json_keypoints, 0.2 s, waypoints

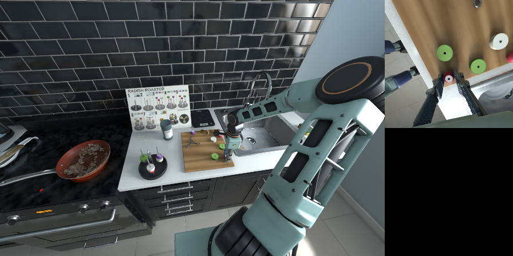R 433 -138 35, 0 0 -100, 99 -14 0, 30. Base. Camera 3 123 669, 74 -11 -67, -14 -99 0
{"arm": {"points": [432.4, -138.0, 155.4, 407.9, -134.3, 35.4, 457.8, -141.4, 35.5]}, "base": [0.0, 0.0, 0.000]}

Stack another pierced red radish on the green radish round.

{"arm": {"points": [432.3, -138.0, 155.6, 410.8, -134.7, 35.6, 454.8, -141.0, 35.7]}, "base": [-0.1, -0.1, 0.000]}
